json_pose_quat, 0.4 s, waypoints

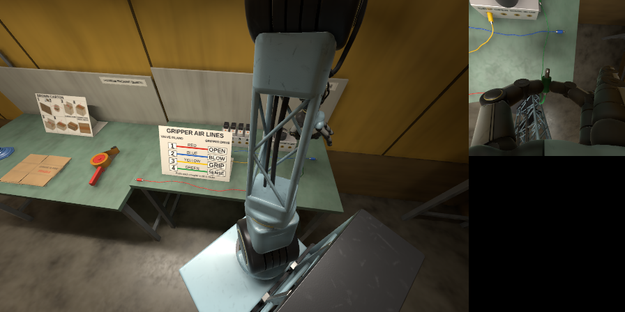R 267 -498 1139, -6 -28 -96, -76 -61 23, 8, tips 0 -18 157, 30 106 172, 0 13 160, -30 94 176. Base. Camera 1 155 1709, 52 -41 -75, -62 -78 0
{"arm": {"position": [0.267, -0.498, 1.139], "rotation": [0.143, 0.897, -0.417, 0.031], "gripper": 0.008, "thumb": [0.000, -0.018, 0.157], "index": [0.030, 0.106, 0.172], "middle": [0.000, 0.013, 0.160], "ring": [-0.030, 0.094, 0.176]}, "base": [0.000, 0.000, 0.000]}

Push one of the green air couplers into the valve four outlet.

{"arm": {"position": [0.377, -0.436, 1.066], "rotation": [0.157, 0.914, -0.371, -0.054], "gripper": 0.000, "thumb": [0.000, -0.001, 0.147], "index": [0.030, 0.108, 0.170], "middle": [0.000, -0.015, 0.139]}}
